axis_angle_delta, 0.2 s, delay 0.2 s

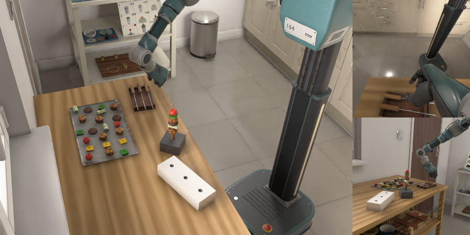R 372 -480 865, -7 -54 -84, -81 52 -27, 14, tips 15 26 125, 16 67 125, 6 44 74, -10 40 66, -22 39 60. Base. Camera 1153 732 1820, -46 -62 -63, -81 58 2

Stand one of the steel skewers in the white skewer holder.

position: 1.8 -4.3 -2.6; rotation: -0.55 0.06 0.83 12.3; gripper: 1.4; thumb: 0.0 0.0 -0.1; index: 0.0 0.0 0.0; middle: 0.0 0.0 0.0; ring: 0.0 0.0 0.0; little: 0.0 0.0 0.0
